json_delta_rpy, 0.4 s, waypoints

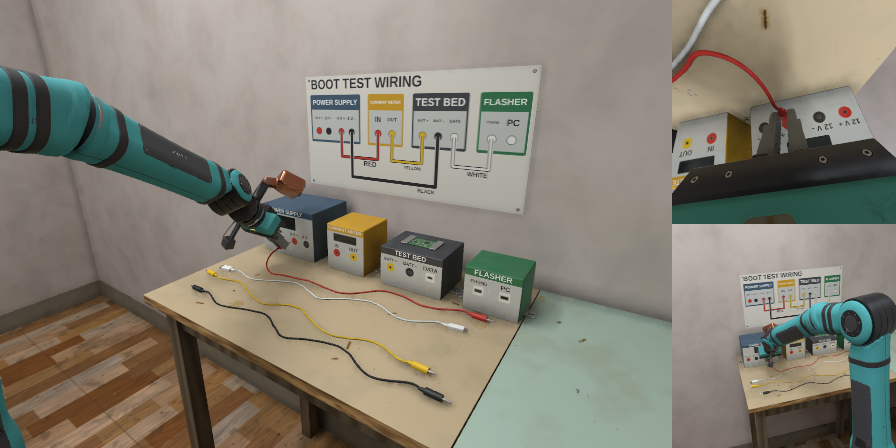R 751 150 60, 66 -1 -75, 2 100 0, 11. Camera 56 -534 439, 76 56 -33, 58 -81 -3

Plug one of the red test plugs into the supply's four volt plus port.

{"arm": {"position": {"x": 1.3, "y": -0.3, "z": -1.2}, "rotation": {"roll": 0.0, "pitch": 0.1, "yaw": -0.6}, "grip": 0.00}}
